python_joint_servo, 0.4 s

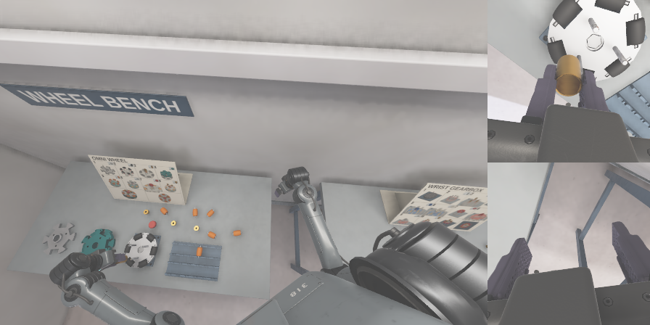R joints -20 -6 17 112 0 -91 -16, 300 -330 982, 0 0 -100, -3 -100 0, 94. L joints 7 4 37 87 -18 -95 -20, 406 483 1000, 0 0 -100, -1 -100 0, 29. Torso joints 698. Base. Camera 212 -30 1809, 36 -21 -91, -50 -87 0
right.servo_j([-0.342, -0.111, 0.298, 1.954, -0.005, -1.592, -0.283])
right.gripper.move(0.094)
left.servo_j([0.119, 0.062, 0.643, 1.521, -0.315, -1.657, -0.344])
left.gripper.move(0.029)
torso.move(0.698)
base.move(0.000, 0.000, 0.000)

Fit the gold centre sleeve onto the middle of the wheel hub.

right.servo_j([-0.341, -0.112, 0.298, 1.954, -0.006, -1.592, -0.284])
left.servo_j([0.096, 0.076, 0.513, 1.393, -0.295, -1.506, -0.300])
left.gripper.move(0.018)
